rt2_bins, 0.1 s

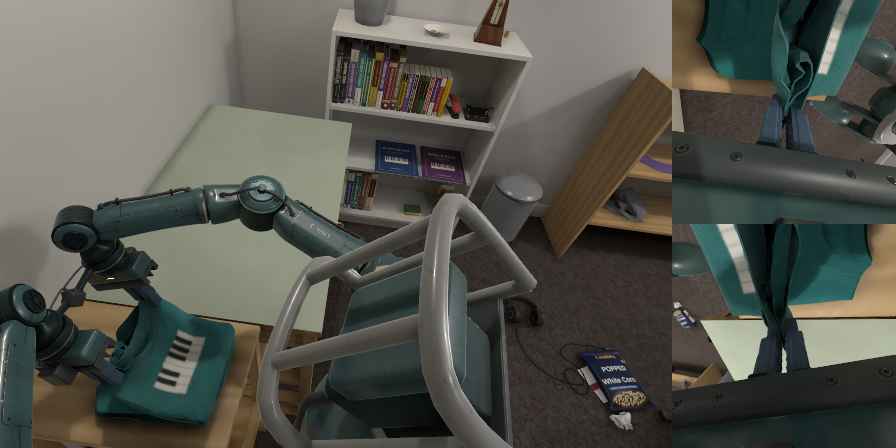R 524 -146 158, -34 -6 -94, 92 19 -34, 6. L 497 7 156, -33 -7 -94, -92 -19 34, 7. Base. Camera 115 175 826, 12 -70 -71, -96 -26 9

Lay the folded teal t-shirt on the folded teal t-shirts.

0 129 128 126 128 128 128 245 129 128 126 128 128 128 245 128 128 128
